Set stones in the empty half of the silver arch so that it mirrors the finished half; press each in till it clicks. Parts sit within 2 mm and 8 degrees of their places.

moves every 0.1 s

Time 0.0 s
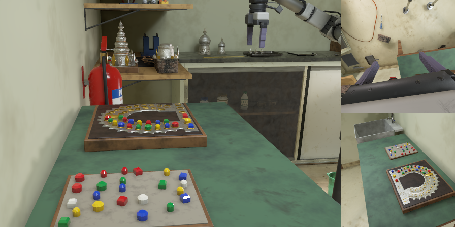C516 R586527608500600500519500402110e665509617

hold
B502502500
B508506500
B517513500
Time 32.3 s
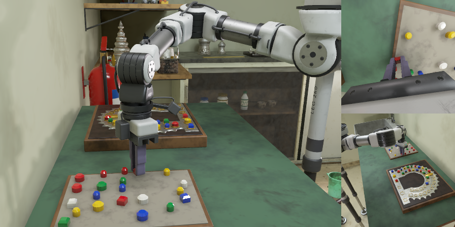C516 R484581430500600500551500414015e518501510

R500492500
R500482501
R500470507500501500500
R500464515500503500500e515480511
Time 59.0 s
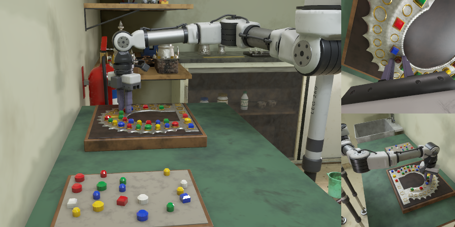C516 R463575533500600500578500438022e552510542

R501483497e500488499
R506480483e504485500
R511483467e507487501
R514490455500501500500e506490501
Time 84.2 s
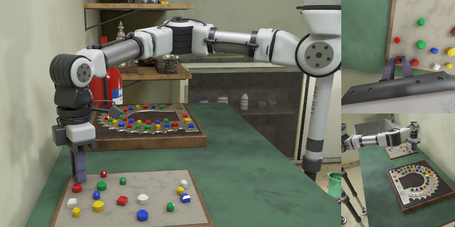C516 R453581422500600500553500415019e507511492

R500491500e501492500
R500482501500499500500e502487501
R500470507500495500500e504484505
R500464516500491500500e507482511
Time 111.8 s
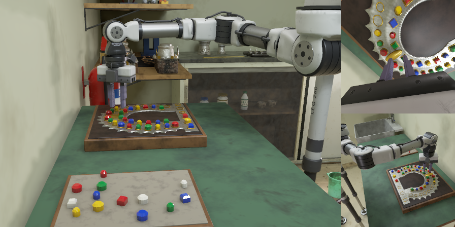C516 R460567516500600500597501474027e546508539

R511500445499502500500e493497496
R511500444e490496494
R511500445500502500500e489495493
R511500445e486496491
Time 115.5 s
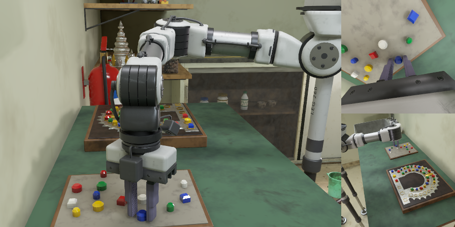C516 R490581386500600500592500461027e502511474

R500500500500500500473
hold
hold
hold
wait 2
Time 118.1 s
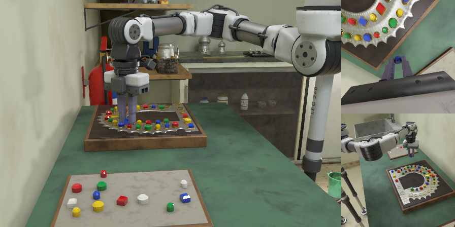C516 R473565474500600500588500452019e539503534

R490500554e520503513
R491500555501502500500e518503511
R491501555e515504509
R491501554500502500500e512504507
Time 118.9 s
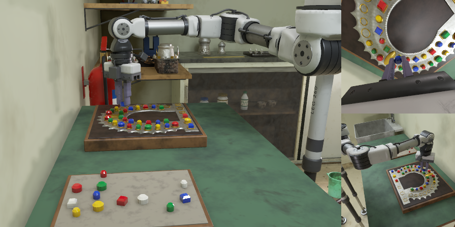C516 R464565520500600500585500448019e551506541

R491501553500502500500e497502499
R491502551
R493506541501501500500
R495511529
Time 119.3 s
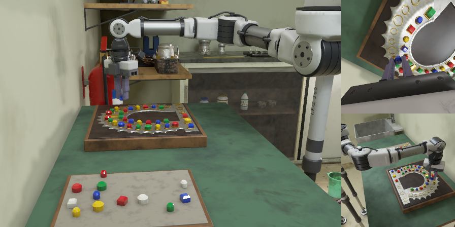C516 R460566541500600499584499446019e549509540

R497511515
R499509505
R499505499
R500502499
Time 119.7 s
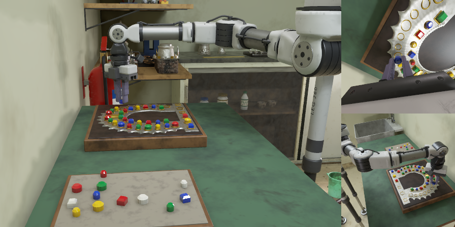C516 R459570545500600500584500445019e548511540

hold
hold
hold
R500504500
R500509500
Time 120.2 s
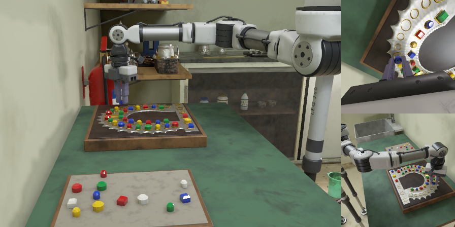C516 R459571545500600500584500445019e548512540

R500510500
R499509500e501502500
R500508500
R500507500
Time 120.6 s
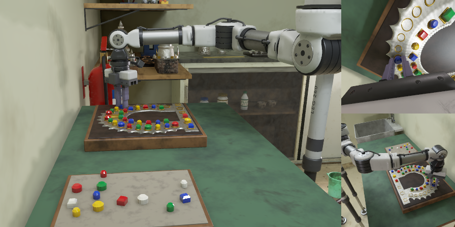C516 R459574545500600500584500445019e548513540

R500508499
R500509499
R500511499
R500512499
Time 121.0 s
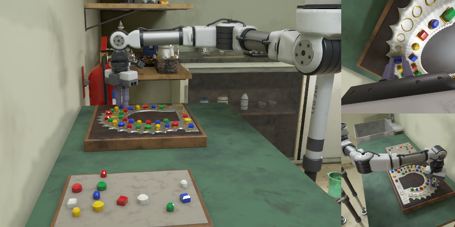C516 R459575545499600500584501445019e548514540

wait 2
R499507499
R500502499499500500510
R500501499499500500508
hold
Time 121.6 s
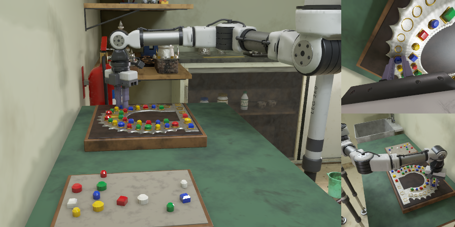C516 R459575545500600500584500445019e548514540

hold
hold
hold
hold
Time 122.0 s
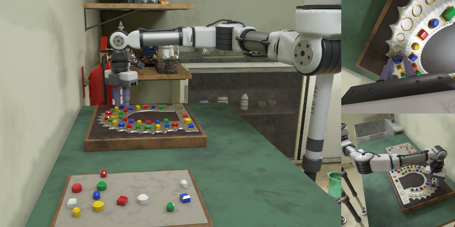C516 R459575545500600500584500445027e548514540

hold
R499492500
R500484497500500500494e498488499
R500481483500501500500
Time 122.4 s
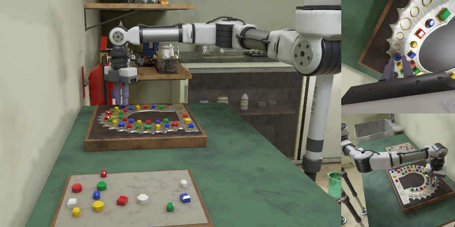C516 R459571544500600500584500445021e548512540

R501483468501502500500
R501489455500503500500
R501495448500504500500e497494498
R501499445500504500500e493494496
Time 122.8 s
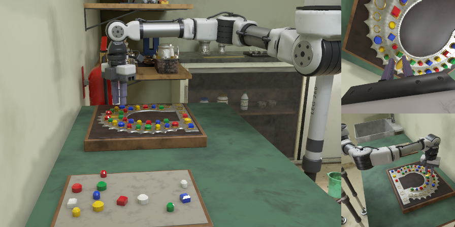C516 R460567524500600500581500441021e548508540

R501500445500503500500e492495495
R502501445499503500500e489498494
R501500445499503500500e486498492
R501500445499504500500e484496490
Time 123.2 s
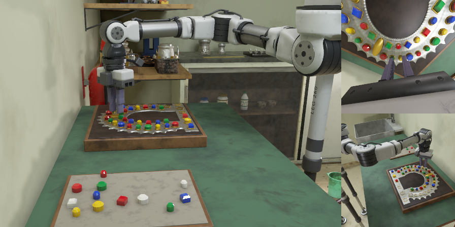C516 R461567500500600500578500437021e544506537

R501500444500504500500
R502500445500503500500
R502500445500503500500e479498485
R501500445499504500500e477496482
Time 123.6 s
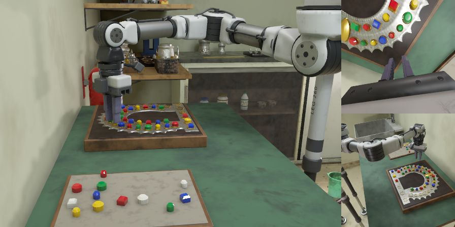C516 R462567477500600500574500433021e535505531

R501499445499504500500e475497479
R501500445500503500500e474500477
R501500445500503500500e474499475
R502500445499503500500e475497473
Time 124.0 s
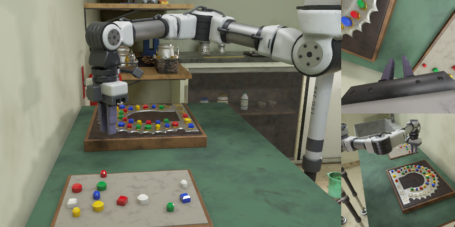C516 R464567453500600500571500429021e525504521

R502501445499503500500
R501503446500504500500
R501506449500504500500e477501468
R501513462
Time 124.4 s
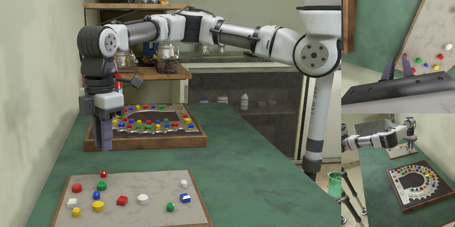C516 R465569431500600500567500426021e515504507

R501517477
R500516490
R500511496
R500505500
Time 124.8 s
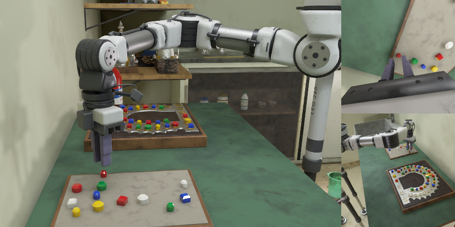C516 R465575427500600500567500426021e512508502

hold
hold
R500500500
R500500500500501500500
hold
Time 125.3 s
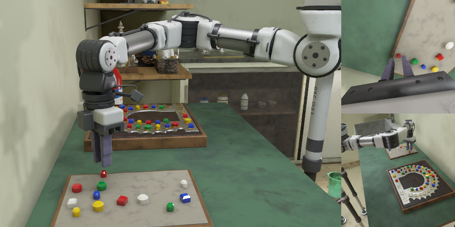C516 R465575427500600500567500425021e512508503

hold
R500508499
R501515499
R501515499
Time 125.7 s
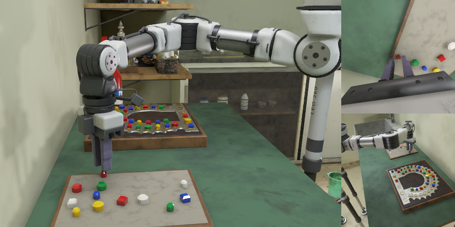C516 R465578427500600500566500425021e511510502

R500511500
R500507500
R500504500
hold
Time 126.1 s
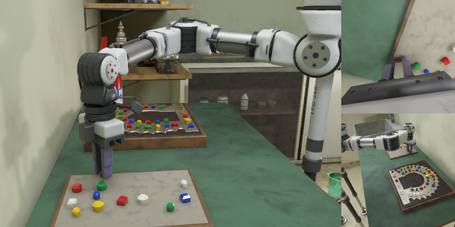C516 R465581427500600500566500425021e511512502

hold
R500500500500500500479
hold
hold
hold
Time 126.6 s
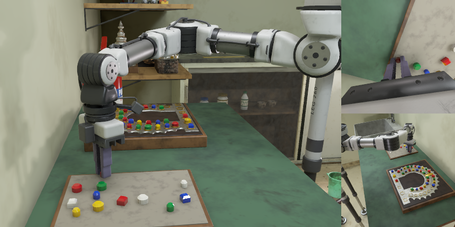C516 R465581427500600500566500425013e511512502

hold
hold
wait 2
R500492500e500493499
R500483501e501488500
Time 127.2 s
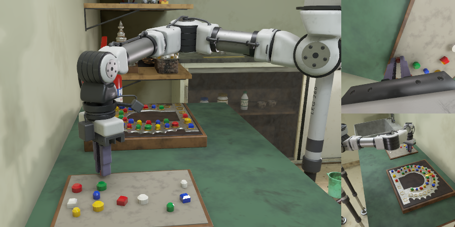C516 R465579427500600500566500425013e511511502

R500471506e504484504
R500465513500501500500e509483511
R500469529500503500500e515485520
R501478543500503500500e521488528
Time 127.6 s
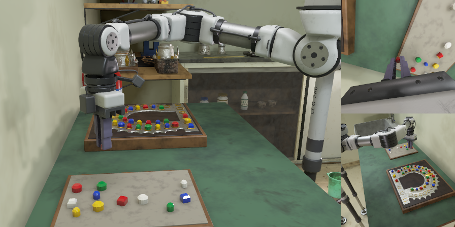C516 R465566435500600500564500423013e515504507

R501488551500503500500e525494532
R501496553500503500500e526498531
R501500554500503500500e527500530
R501500554500504500500e527499527
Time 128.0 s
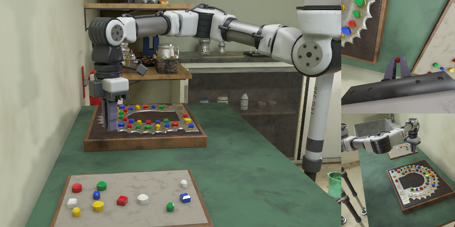C516 R465564458499600499561500421013e526503521

R501500554500504499500
R501501554501503499500
R500501555501503500500e525503520
R501500555500503500500e525500518
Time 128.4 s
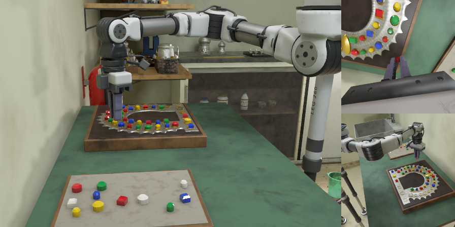C516 R464565482500600500557500418013e536504532

R501500554500503500500e524500516
R501500554500503500500e523500514
R501501554501504500500
R501500554501504500500
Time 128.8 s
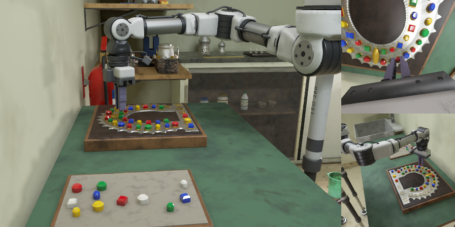C516 R464565505500600500553500415013e546504538

R501500554500503500500
R501500554500503500500e514502507
R501500555501503500500e511500505
R501500554501503500500e509501504
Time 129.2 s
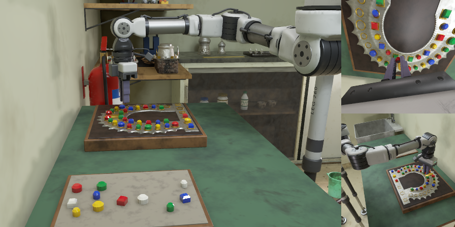C516 R464564528500600500549500413013e552506542

R501502553500503500500e505504503
R501503550500503500500e503505502
R501507541501503500500e501506501
R501510529e498505500
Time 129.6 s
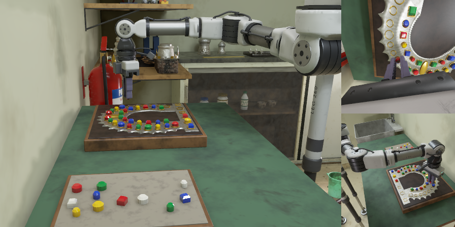C516 R464567547500600500545500411013e553508543

R500511514
R499508504500500500500
R500505500
hold
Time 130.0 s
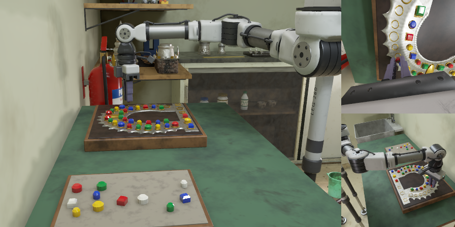C516 R464570550500600500545500411013e553510542

hold
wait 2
R500505500
R500509500
R500511501
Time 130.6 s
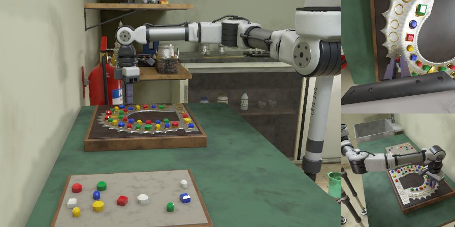C516 R464572550500600500545500411013e553511543

R500509501
R500508500
R500507499
R500507499
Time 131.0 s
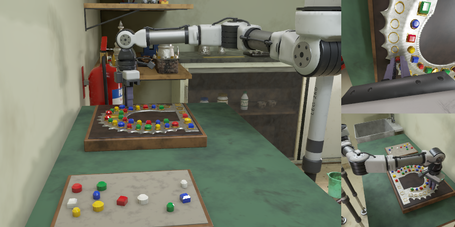C516 R464574550500600500545500411013e553513543

R500509500
R500511500
R500512500
hold
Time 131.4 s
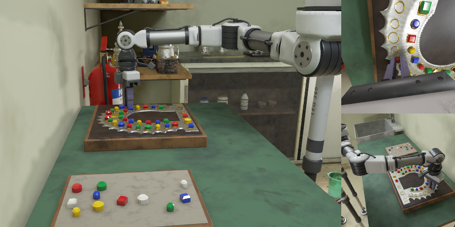C516 R464575550499600500545500411013e553513543

hold
R500506500
R500502500500500500510
R500501500500500500509
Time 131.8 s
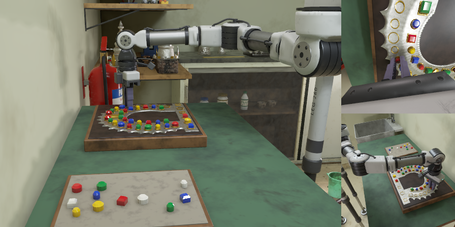C516 R464575550500600500545500411013e553513543

hold
hold
hold
hold
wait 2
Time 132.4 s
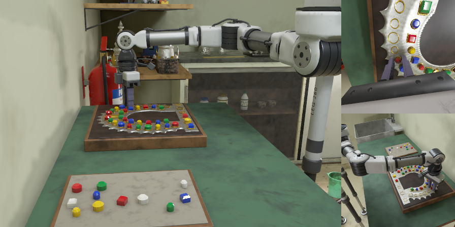C516 R464575550500600500545500411022e553513543

R500492500e500493500
R501484497e501489500
R503480485e505487501
R507483470500501500500e508488502
